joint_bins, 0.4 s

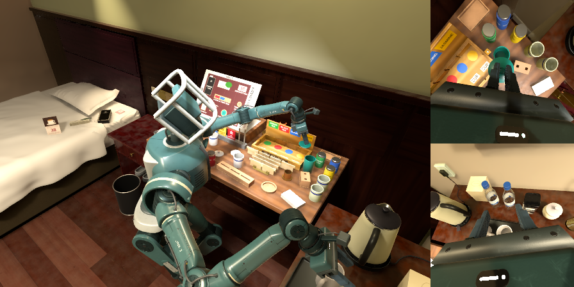R joints 75 59 -38 92 -126 86 27, 592 -433 559, 75 -14 -64, -18 -98 1, 56. L joints 84 45 -55 82 -113 99 29, 597 305 476, 42 0 -91, 0 -100 0, 12. Torso joints 323. Base. Camera 303 -865 1239, -11 81 -57, 99 14 0

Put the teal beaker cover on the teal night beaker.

128 128 128 128 128 128 128 129 112 123 121 110 118 102 118 1 128 128 128 128
